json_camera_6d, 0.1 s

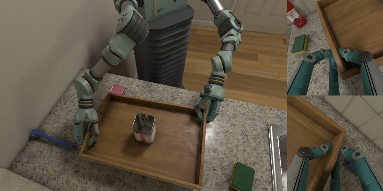R -239 194 669, -6 99 12, -99 -7 14, 5, tips 0 -15 146, 2 6 145, -8 6 145. L 256 101 677, -27 96 1, -95 -27 14, 5, tips 0 14 146, 7 -6 144, -3 -7 145. Camera 730, -8 -56 -82
{"right": {"position": [-0.239, 0.194, 0.669], "rotation": [-0.149, 0.114, -0.982, -0.987, -0.073, 0.141], "gripper": 0.005, "thumb": [0.000, -0.015, 0.146], "index": [0.002, 0.006, 0.145], "middle": [-0.008, 0.006, 0.145]}, "left": {"position": [0.256, 0.101, 0.677], "rotation": [-0.143, -0.026, -0.989, -0.951, -0.272, 0.144], "gripper": 0.005, "thumb": [0.000, 0.014, 0.146], "index": [0.007, -0.006, 0.144], "middle": [-0.003, -0.007, 0.145]}}

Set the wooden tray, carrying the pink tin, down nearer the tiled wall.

{"right": {"position": [-0.278, 0.219, 0.657], "rotation": [-0.129, 0.108, -0.986, -0.991, -0.043, 0.125], "gripper": 0.038, "thumb": [0.000, 0.016, 0.124], "index": [-0.029, -0.017, 0.109], "middle": [0.027, -0.015, 0.111]}, "left": {"position": [0.213, 0.114, 0.674], "rotation": [-0.122, -0.026, -0.992, -0.959, -0.256, 0.125], "gripper": 0.036, "thumb": [0.000, -0.016, 0.124], "index": [-0.025, 0.015, 0.113], "middle": [0.029, 0.017, 0.110]}}
